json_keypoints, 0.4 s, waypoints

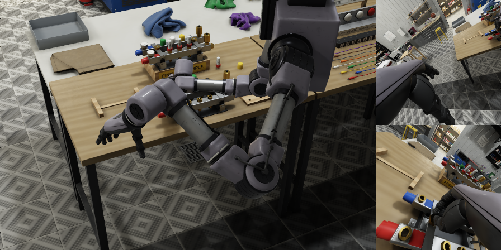R 453 -376 101, 1 -1 -100, 36 -93 1, 3, tips 14 40 121, 21 57 124, 5 61 124, -12 43 55, -28 40 51. L 481 399 458, 0 0 -100, -82 57 0, 96, tips 15 12 123, 26 -105 124, 5 -106 125, -16 -106 122, -40 -102 103. Base. Camera 202 1417 1335, 8 -79 -61, -99 -10 -1
{"right": {"points": [452.0, -374.8, 221.4, 449.1, -364.8, 101.3, 457.4, -386.3, 101.5], "thumb": [13.5, 40.5, 120.6], "index": [21.3, 56.5, 124.3], "middle": [5.0, 60.6, 124.3], "ring": [-11.8, 43.3, 55.5], "little": [-27.7, 40.0, 51.1]}, "left": {"points": [481.0, 399.9, 578.3, 433.4, 432.7, 458.3, 528.5, 366.2, 458.4], "thumb": [15.0, 12.0, 123.1], "index": [25.9, -105.4, 124.4], "middle": [5.0, -106.2, 125.3], "ring": [-16.1, -106.3, 121.7], "little": [-39.7, -102.0, 103.2]}, "base": [0.0, 0.0, 0.000]}

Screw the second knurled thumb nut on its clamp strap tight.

{"right": {"points": [451.0, -374.1, 220.8, 448.7, -365.4, 100.7, 455.9, -384.1, 100.9], "thumb": [16.1, 44.5, 119.7], "index": [21.4, 53.3, 123.3], "middle": [5.0, 55.5, 121.7], "ring": [-11.6, 42.7, 55.6], "little": [-27.3, 39.5, 51.3]}, "left": {"points": [480.3, 400.2, 578.1, 432.6, 433.1, 458.0, 527.6, 366.6, 458.1], "thumb": [15.0, 11.9, 123.1]}}
